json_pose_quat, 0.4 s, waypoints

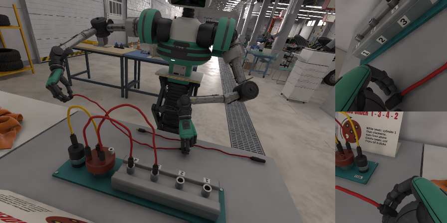R 438 -434 164, -9 53 -84, 100 2 -9, 13, tips 15 34 123, 24 61 125, 7 62 125, -11 43 55, -22 42 51. L 392 145 16, -4 16 -99, -94 -34 -2, 32, tips 15 -23 124, 23 -69 125, 6 -71 125, -10 -40 66, -21 -39 60. Base. Camera 989 176 523, -86 -19 -48, -28 95 11
{"right": {"position": [0.438, -0.434, 0.164], "rotation": [0.227, -0.680, -0.678, -0.163], "gripper": 0.013, "thumb": [0.015, 0.034, 0.123], "index": [0.024, 0.061, 0.125], "middle": [0.007, 0.062, 0.125], "ring": [-0.011, 0.043, 0.055], "little": [-0.022, 0.042, 0.051]}, "left": {"position": [0.392, 0.145, 0.016], "rotation": [0.055, -0.817, 0.571, 0.065], "gripper": 0.032, "thumb": [0.015, -0.023, 0.124], "index": [0.023, -0.069, 0.125], "middle": [0.006, -0.071, 0.125], "ring": [-0.010, -0.040, 0.066], "little": [-0.021, -0.039, 0.060]}, "base": [0.000, 0.000, 0.000]}

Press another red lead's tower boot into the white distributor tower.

{"right": {"rotation": [0.228, -0.679, -0.678, -0.163], "gripper": 0.000, "thumb": [0.017, 0.060, 0.111], "index": [0.021, 0.048, 0.119], "middle": [0.006, 0.048, 0.118]}, "left": {"position": [0.391, 0.146, 0.014], "rotation": [0.053, -0.816, 0.571, 0.067], "gripper": 0.019, "thumb": [0.015, -0.032, 0.124], "index": [0.023, -0.062, 0.125], "middle": [0.006, -0.063, 0.125], "little": [-0.021, -0.039, 0.059]}}
